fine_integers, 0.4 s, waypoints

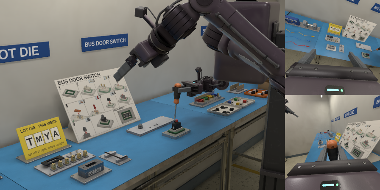R 402 -262 1089, 47 88 3, 88 -47 0, 32. L 256 461 1328, 73 -22 -64, -16 -97 16, 110. Base. Camera -199 1287 1510, 44 -86 -26, -89 -46 0
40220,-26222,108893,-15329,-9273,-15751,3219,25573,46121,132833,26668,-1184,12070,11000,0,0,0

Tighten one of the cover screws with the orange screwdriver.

40192,-26194,108525,-15331,-9235,-15776,0,25516,46158,132823,26657,-1185,12089,11000,-8,-5,1
